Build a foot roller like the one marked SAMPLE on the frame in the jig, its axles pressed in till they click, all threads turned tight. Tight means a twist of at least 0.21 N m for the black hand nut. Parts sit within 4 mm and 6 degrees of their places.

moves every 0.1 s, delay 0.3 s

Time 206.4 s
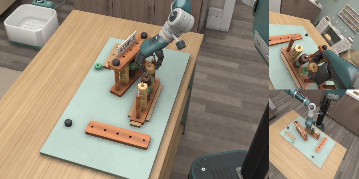C546 R510727494499600501401499489033t516523624i524571625m506570625r490542556l478542551e549652574

R501502500
hold
hold
Rt501508499i499496500m500496499
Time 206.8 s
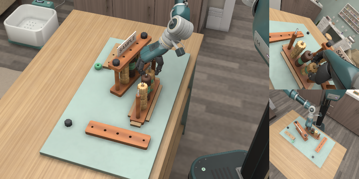C546 R510734494499600501401499489032t516523624i524571625m506570625r490542556l478542551e548655573

Rt500503500i500499500m500499500
Rt500499500i500501500m500501500
Rt500499500i500501500m500501500
Rt500498500i500502500m500502500
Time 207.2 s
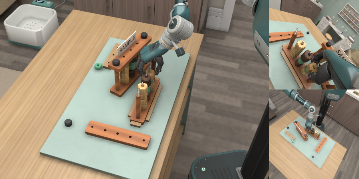C546 R511734494499600501401499489033t516522624i524571625m506570625r490542556l478542551e548655573

Rt500498500i500503500m500502500
Rt500495500i500506500m500506500r500499502l500499501
Rt500493500i500507500m500508500r501497503l501497503
Rr500499506l501497504
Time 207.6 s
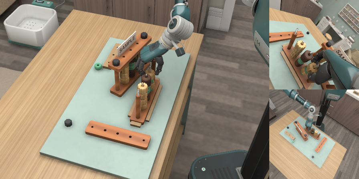C546 R510734495499600501401499489036t516520624i524572625m507572625r490542556l478542551e548655573

Ri500503500m500504500r500499504l501499505
Rl500500503
R501500499r500501504l500500502
R501498499l500500502
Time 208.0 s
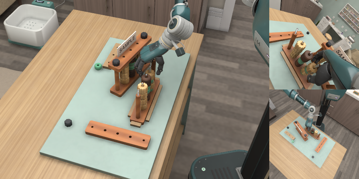C546 R510733495499600501401499489050t516514624i524579625m507580625r490540559l478539553e548655573

R501488499t499500500r500501503e503493503
R500475499500498500500r500500502l501500502e508488507
R499463501500493500500r500499501
R496456503500488500500r500499501
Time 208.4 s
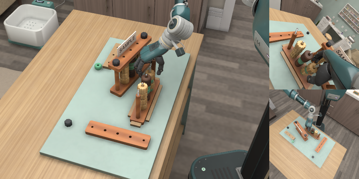C546 R510733494499600501401499489053t516513624i524580625m507581625r490541564l478539557e548655573

R489454508500486500500
R481455512500485500500
R472462518500484500500
R466471523500484500500
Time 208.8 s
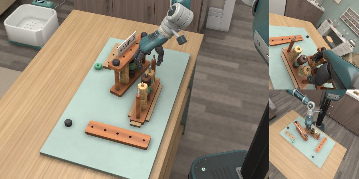C546 R509720495499600501402499480053t515513624i524581625m507581625r490540566l479539559e554650578

R461481527500484500500
R459488528500484501500
R458496529500484501500e496496497
R458501529500484501500
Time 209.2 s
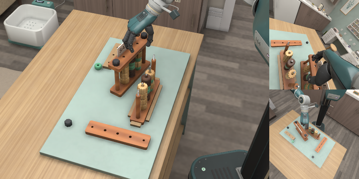C546 R499705503499600501409500459053t515513624i524581625m507581625r490540566l479539559e564647583

R458507529500484501500
R460514528500484500500
R463523526500484500500
R467531523500484501500
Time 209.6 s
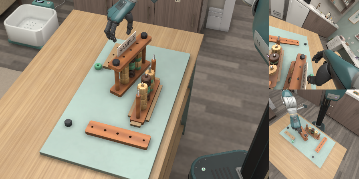C546 R481702515499600500420499440053t515513624i524581625m507581625r490540566l479539559e562646582

R473539519500484501500
R479543515501484501500
R485547511501484501500e474524478
R490549507500484502500e474525476
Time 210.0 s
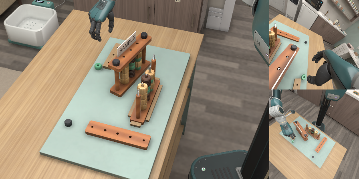C546 R465711526500600500436500423053t515513624i524581625m507581625r490540566l479539559e552648577

R494547505500485501500
R497541502500487501500
R499534501501490501500
R501526500501492501500
